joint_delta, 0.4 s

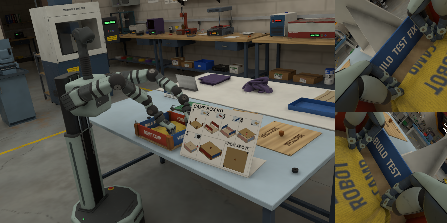R joints 113 -12 37 84 42 12 18, 580 6 842, 7 6 -100, 99 -15 6, 0, tips 13 33 105, 18 43 106, 2 39 105, -11 39 102. L joints 96 25 53 61 17 -24 -72, 645 123 840, -7 -15 -99, -75 66 -5, 0, tips 16 -31 105, 19 -44 106, 4 -43 105, -10 -38 102. Torso joints 705. Base. Camera 1226 -1534 1613, -37 86 -34, 93 36 -10

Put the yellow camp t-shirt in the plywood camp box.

R494496496497502509503500t502522490i498485493m501494497r500500500 L494500501496491502496500t499477490i497516493m500505496r500499500 B500500500
